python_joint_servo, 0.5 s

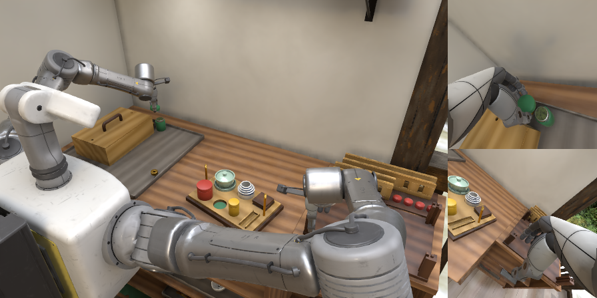R joints 42 122 -57 122 -82 31 -163, 447 -442 176, 0 0 -100, 100 9 0, 70, tips 12 8 134, 25 94 136, 6 94 135, -11 94 131. L joints 98 55 -120 75 73 -52 99, 830 418 124, 5 -1 -100, -70 -71 -3, 37, tips 14 -21 134, 26 -75 136, 7 -74 135, -11 -47 60. Torso joints 643. Base. Camera -247 -572 866, 71 41 -57, 49 -87 -2
right.servo_j([0.737, 2.123, -0.986, 2.134, -1.430, 0.547, -2.837])
right.gripper.move(0.070)
right.move_thumb(0.012, 0.008, 0.134)
right.move_index(0.025, 0.094, 0.136)
right.move_middle(0.006, 0.094, 0.135)
right.move_ring(-0.011, 0.094, 0.131)
left.servo_j([1.703, 0.951, -2.095, 1.302, 1.280, -0.915, 1.735])
left.gripper.move(0.037)
left.move_thumb(0.014, -0.021, 0.134)
left.move_index(0.026, -0.075, 0.136)
left.move_middle(0.007, -0.074, 0.135)
left.move_ring(-0.011, -0.047, 0.060)
torso.move(0.643)
base.move(0.000, 0.000, 0.000)

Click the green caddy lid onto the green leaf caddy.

right.servo_j([0.736, 2.124, -0.988, 2.135, -1.431, 0.543, -2.837])
right.move_thumb(0.011, 0.007, 0.134)
right.move_middle(0.006, 0.093, 0.135)
left.servo_j([1.649, 0.934, -2.093, 1.332, 1.197, -0.832, 1.750])
left.gripper.move(0.023)
left.move_thumb(0.014, -0.037, 0.131)
left.move_index(0.025, -0.068, 0.134)
left.move_middle(0.007, -0.066, 0.132)
